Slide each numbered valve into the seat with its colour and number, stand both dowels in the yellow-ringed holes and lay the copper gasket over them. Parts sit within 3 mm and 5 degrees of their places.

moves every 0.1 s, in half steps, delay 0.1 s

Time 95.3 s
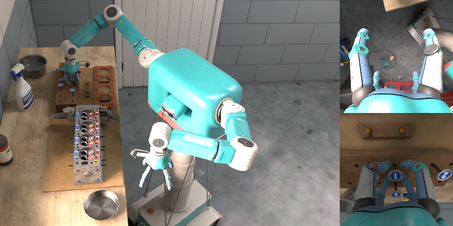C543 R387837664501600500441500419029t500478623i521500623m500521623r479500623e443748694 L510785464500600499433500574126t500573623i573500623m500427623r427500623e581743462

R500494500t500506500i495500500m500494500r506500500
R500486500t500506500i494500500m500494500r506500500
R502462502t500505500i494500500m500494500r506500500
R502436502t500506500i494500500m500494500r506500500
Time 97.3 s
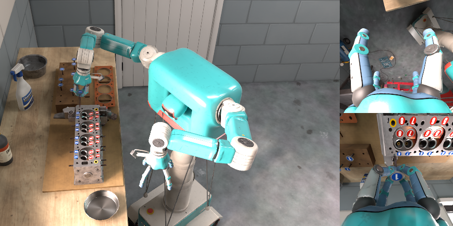C543 R414800589481598494443484419001t500492621i507500622m500507621r494500622e420765666 L510785464500600499433500574126t500573623i573500623m500427623r427500623e581743462

R549494376496500509500e481478369
R547492377498500510500e493474370
R547492377496498509500e503482370
R549494378496498507500e515488372
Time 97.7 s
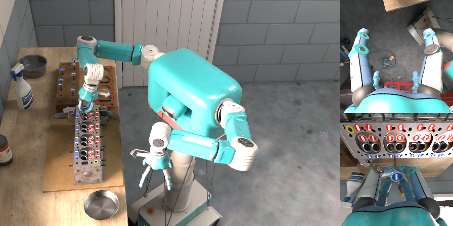C543 R424799562474596492444479420001t500492621i507500622m500507621r494500622e416761637 L510785464499600499433500574126t500573623i573500623m500427623r427500623e581743462

R549496378496500507500e528474377
R547496377496500509500e543472376
R544498379496498509500i478501484r521501484
R540506390496498507500
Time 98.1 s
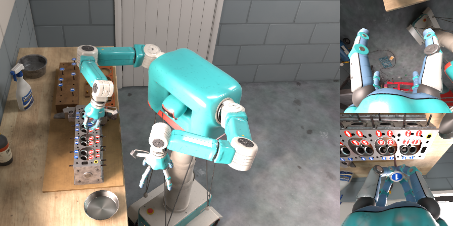C543 R434799534468594490446473420001t500492621i507500622m500507621r494500622e422757609 L510785464500600499433500574126t500573623i573500623m500427623r427500623e581743462

R519522428497500505500i479501485r521501485
R501534467497500503500
R495524493
Ri478501484r521501485
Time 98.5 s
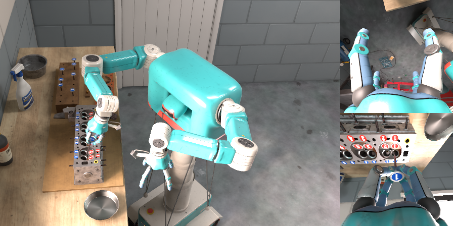C543 R437805520465593489448470420001t500492621i507500622m500507621r494500622e430759594 L510785464500600499433500574126t500573623i573500623m500427623r427500623e581743462

R502498502i478501484r521501485
Ri479501485r521501486
Ri479501485r521501485
Ri478501484r521501485
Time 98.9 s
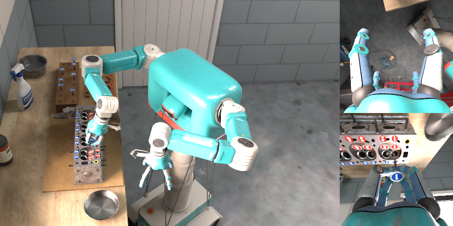C543 R437805520465593488448470420001t500492621i507500622m500507621r494500622e430760594 L510785464500600499433500574126t500573623i573500623m500427623r427500623e581743462

Ri478501484r521502485
R502496502i478502485r521502485
Ri479502485r521502485
Ri479502485r521502485
Ri478502484r521502485
Ri478502484r521502485
R498500502i478502484r521502485
R492506498500500502500i479502485r521502486
R486518497i479502485r521502486
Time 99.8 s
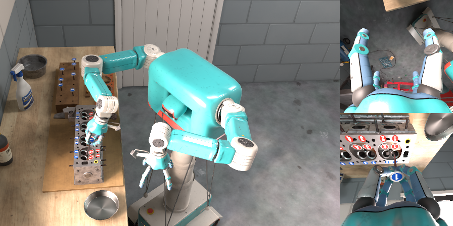C543 R436805521465593488448470420001t500492621i507500622m500507621r494500622e429760594 L510785464500600499433500574126t500573623i573500623m500427623r427500623e581743462

R486530497i478502484r521502485
R486538499i478502484r521502485
R486540499i478502484r521502485
R488540499i479502484m500480485r521502485
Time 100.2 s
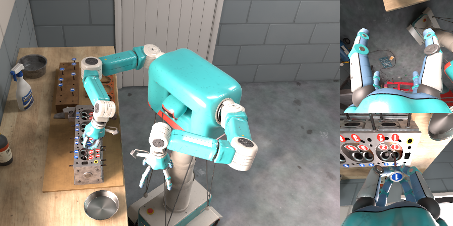C543 R433812520464593489448470420001t500492621i507500622m500507621r494500622e429764594 L510785464500600499433500574126t500573623i573500623m500427623r427500623e581743462

R488542499i479502484r521502485
R490532500i479502485r521502485
R496514501i479502486m500480486r521502486
Ri479502486r521502486
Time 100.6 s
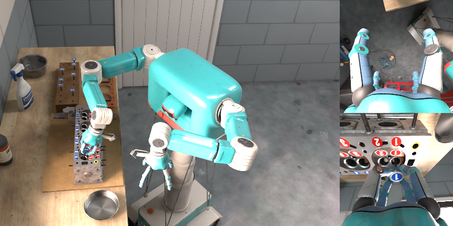C543 R430821519464593488448470420001t500492621i507500622m500506621r494500622e428769595 L510785464500600499433500574126t500573623i573500623m500427623r427500623e581743462

Ri479502486r521503486
Ri478503485r521503486
Ri478503485r521503486
Rt500508495i483502489m500484490r516502489
R500500502t500503499i494501497m500494497r506501497
R500502502t500499500i501500500m500501500r499500500
R500502502t500498500i502500500m500502500r498500500
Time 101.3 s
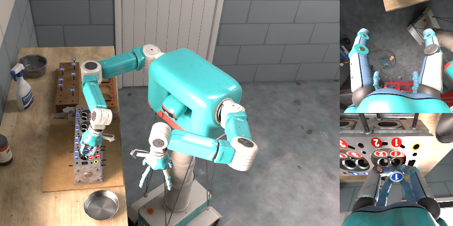C543 R430822519464593488448470420002t500492621i507500622m500507621r493500622e428769595 L510785464500600499433500574126t500573623i573500623m500427623r427500623e581743462

R500502500t500497500i503500500m500503500r497500500
Rt500496500i504500500m500503500r496500500
R502500502t500487501i515500500m500515500r484500500
R502500502t500480502i520500501m500520501r479500501
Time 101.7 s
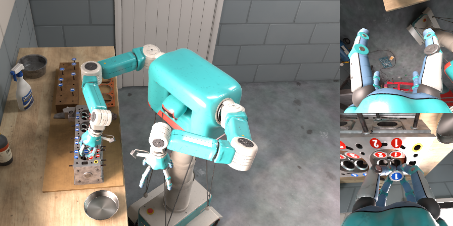C543 R429823519464593488448470420008t500488621i511500622m500510622r490500622e428770595 L510785464500600499433500574126t500573623i573500623m500427623r427500623e581743462

R502496502t500483501m500518501
R504474509e497478505
R503454523t500497500i505500500e487470522
R489462561501500496500m500503500e468482554
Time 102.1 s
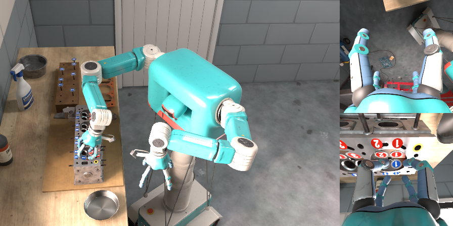C543 R430821520464593488448470420046t500469623i529500623m500528623r471500623e428768595 L510785464500600499433500574126t500573623i573500623m500427623r427500623e581743462

R473482598502500490500r499500500e454494592 Le500502500
R460492618503500488500e454496611
R461500625504500489500e462496621
R462500621504502489500
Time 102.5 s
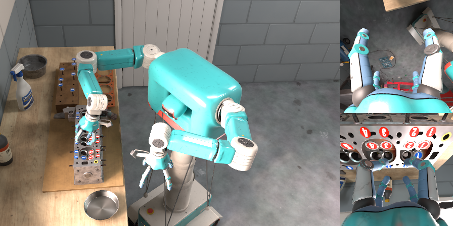C543 R424816539469595489447474420049t500469623i531500623m500531623r469500623e419765613 L510785464500600499433500574126t500573623i573500623m500427623r427500623e581743462

R460500620504502489500
R459502622504500489500
R459500624504500491500
R459500622502500490500
